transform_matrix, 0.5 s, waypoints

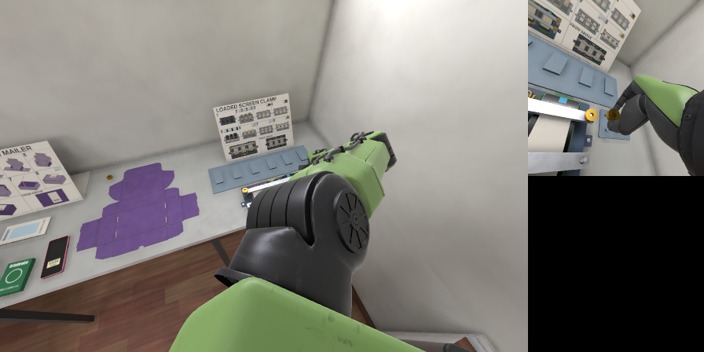R 96 -733 109, -5 -12 -99, 36 -93 9, 11, tips 15 29 124, 15 65 125, 7 45 63, -10 43 56. Base. Head -68 53. Camera 78 -70 859, 23 -56 -79, -93 -37 0
matrix: 0.933 0.356 -0.051 0.096 0.349 -0.930 -0.118 -0.733 -0.090 0.093 -0.992 0.109; gripper: 0.011; thumb: 0.015 0.029 0.124; index: 0.015 0.065 0.125; middle: 0.007 0.045 0.063; ring: -0.010 0.043 0.056
base: 0.000 0.000 0.000
head: -1.191 0.918

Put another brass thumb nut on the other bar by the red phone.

matrix: 0.949 0.314 -0.019 0.213 0.309 -0.942 -0.128 -0.624 -0.058 0.116 -0.992 0.101; gripper: 0.000; thumb: 0.016 0.038 0.121; index: 0.017 0.055 0.122; middle: 0.007 0.045 0.062; ring: -0.010 0.044 0.056
head: -1.188 0.918
